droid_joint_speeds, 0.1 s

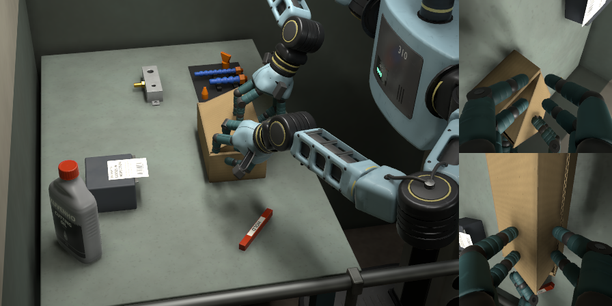R joints 117 35 -109 135 -103 78 105, 394 -82 107, 44 -3 -90, -89 6 -45, 42, tips 19 -29 131, 19 29 131, -19 29 132, -19 -29 131. L joints 86 53 -94 123 -107 35 41, 466 8 105, 36 -69 -63, 66 -29 70, 19, tips 19 19 129, 19 -16 129, -19 -17 129, -19 17 129. Torso joints 622. Base. Camera 761 1170 1001, -20 -77 -60, -97 23 2

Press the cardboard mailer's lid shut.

[-0.13, 0.04, 0.13, -0.41, 0.74, 0.03, -0.60, 0.63, 0.000, 0.000, 0.000, 0.000, 0.000, 0.000, 0.000, 0.000, 0.000, 0.000, 0.000, 0.000, 0.23, -0.70, -0.17, -0.45, -1.02, 0.65, 1.14, 0.97, 0.000, -0.014, -0.006, 0.000, 0.000, 0.000, 0.000, 0.000, 0.000, 0.000, -0.014, 0.000, -0.006, 0.000, 0.000, 0.00]
